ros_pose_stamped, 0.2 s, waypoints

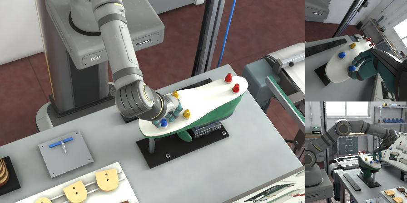R 524 -1 193, 0 0 -100, -22 98 0, 22, tips 13 22 104, 20 57 105, 6 57 105. Base. Camera 1104 -370 1223, -51 29 -81, 44 90 5
pose: {position: {x: 0.5244, y: -0.0007, z: 0.1927}, orientation: {x: -0.108, y: 0.994, z: -0.002, w: 0.001}}
gripper: {position: 0.0223}
thumb: {thumb_x: 0.0129, thumb_y: 0.0220, thumb_z: 0.1041}
index: {index_x: 0.0200, index_y: 0.0570, index_z: 0.1049}
middle: {middle_x: 0.0057, middle_y: 0.0569, middle_z: 0.1051}
base: {forward: 0.0000, left: 0.0000, turn_left: 0.000}

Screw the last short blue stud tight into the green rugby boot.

pose: {position: {x: 0.5244, y: -0.0009, z: 0.1911}, orientation: {x: -0.222, y: 0.975, z: 0.001, w: -0.004}}
gripper: {position: 0.0227}
thumb: {thumb_x: 0.0134, thumb_y: 0.0218, thumb_z: 0.1041}
index: {index_x: 0.0197, index_y: 0.0576, index_z: 0.1049}
middle: {middle_x: 0.0057, middle_y: 0.0570, middle_z: 0.1051}
